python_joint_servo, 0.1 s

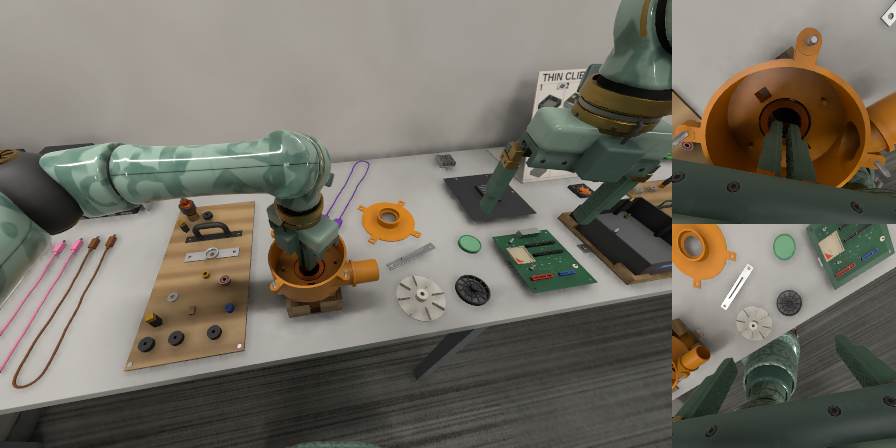R joints 133 60 -103 119 151 -118 108, 419 -267 1057, 0 0 -100, -17 -98 0, 110. L joints 96 23 -89 108 121 -111 82, 440 53 900, -1 0 -100, -62 -78 0, 7. Torso joints 258. Base. Head 0 48. Camera 179 0 1291, 67 0 -74, 0 -100 0
right.servo_j([2.321, 1.040, -1.790, 2.078, 2.635, -2.059, 1.893])
right.gripper.move(0.110)
left.servo_j([1.669, 0.399, -1.552, 1.880, 2.117, -1.931, 1.436])
left.gripper.move(0.007)
torso.move(0.258)
base.move(0.000, 0.000, 0.000)
head.move(-0.001, 0.836)

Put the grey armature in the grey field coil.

right.servo_j([2.322, 1.039, -1.790, 2.077, 2.637, -2.060, 1.894])
left.servo_j([1.772, 0.411, -1.519, 1.876, 2.261, -1.991, 1.453])
left.gripper.move(0.008)
